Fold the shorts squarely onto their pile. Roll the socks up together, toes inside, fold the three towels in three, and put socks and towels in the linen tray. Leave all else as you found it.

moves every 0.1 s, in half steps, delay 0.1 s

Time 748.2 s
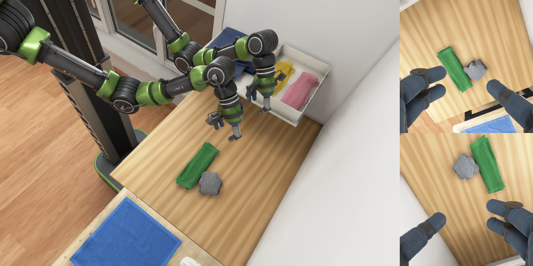C558 R535684367500600499442500581045t500468645i512531647m488530646e450670394 L565683397500600500539500408046t500532646i512469647m488469647e501680452

hold
hold
hold
hold
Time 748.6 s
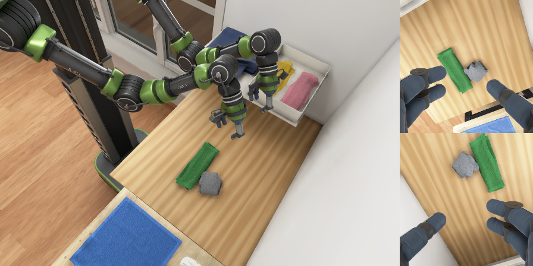C558 R535684368500600499442501581045t500468645i512531647m488530646e449671394 L565683397500600500539500408046t500532646i512469647m488469647e501680452

hold
hold
hold
hold
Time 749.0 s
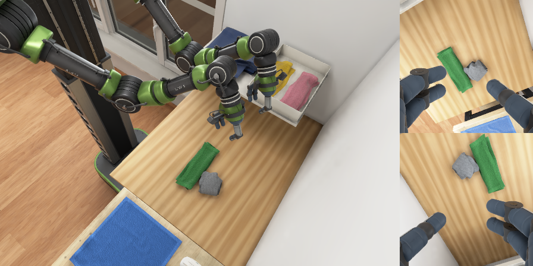C558 R535684368500600499442500581045t500468645i512531647m488530646e449671393 L565684397500600500539500408046t500532646i512469647m488469647e501680452

hold
hold
R486516499500498500500t500501500i500499500m500499500 L486514499500498500500t500498499i500502499m500502499
R479536500500496500500t500505499i500496499m500497499 L477536504500496500500t500495499i500505499m500504499
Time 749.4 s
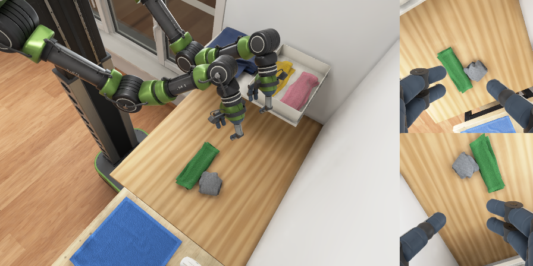C558 R535685368500600499441501581045t500468645i512531647m488530646e449671394 L565684397500600500539500408045t500532645i512470647m488469647e501681452

R470564503500492500500t500501500i500499500m500499500 L465564508500492500500t500498500i500502500m500502500
R464584505500490500500t500505499i500496499m500496499 L455586509500490500500t500495499i500504499m500504499
R457598506500488500500t500501500i500499500m500500501 L449598511500488500500t500499500i500501500m500501500
R452602504500488500500t500505499i500497500m500497500 L445602513500488500500t500500501i500500501
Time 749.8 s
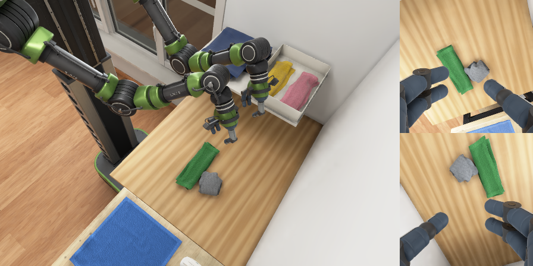C558 R530697368499600499437500578038t500472645i512528646m488527646e442680394 L559697398500600500544500410037t500527645i512473646m488473646e492689456

R450604505500488500500t500499501i500500501m500500501 L444604511500488500500t500502501i500499501m500499501
R452604504502488499500 L445604513502488499500
R453606506502486499500 L445604513499486498500
R453606506500488500500 L446606514499488498500
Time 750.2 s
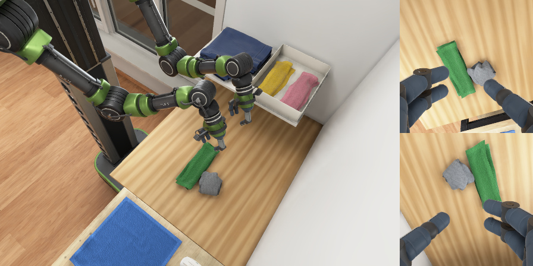C558 R522715369500600500432500573039t500472646i512528647m488528647e430690395 L550714400500600500550500413040t500529646i512472647m488472647e480697463

R452606509500490500500 L446606514500490500500
R450604510 L445604517
R450602510 L445602517
R450602510 L444602518
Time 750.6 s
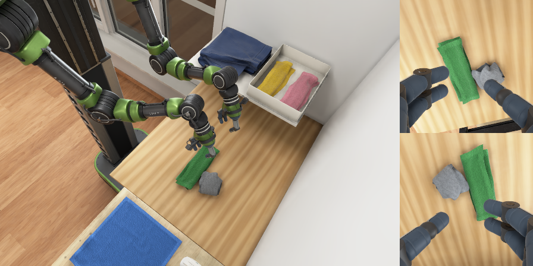C558 R514733370499600499429500570039t500471646i512528647m488528647e419697397 L542732403500600500554500416040t500529646i512472647m488472647e469703470

R450602510 L444602518
R449602511 L443604521
R450602512 L443604521
R451602511 L445604520
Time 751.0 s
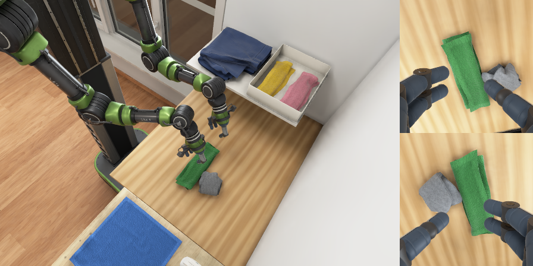C558 R506750372499600499429500570039t500471646i512528647m488528647e409701399 L533750406500600500554500416040t500529646i512472647m488472647e459706478

R455606509 L450606517
R459608509 L456606516
R467612507 L465610511
R477610504 L476610507
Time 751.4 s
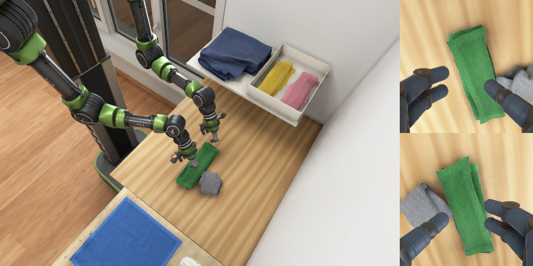C558 R500768373499600500429500570039t500471646i512528647m488528647e403703400 L525768408500600500554500416040t500529646i512472647m488472647e453707483

R483596503 L484596504
R489576501 L490576503
R492546502 L494546501
hold
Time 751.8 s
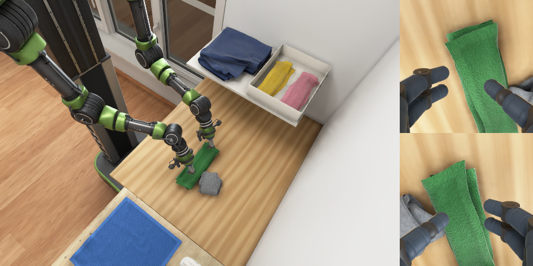C558 R498783373499600500429500570039t500471646i512528647m488528647e403703400 L523782409500600500554500416040t500529646i512472647m488472647e453707482

hold
hold
hold
hold
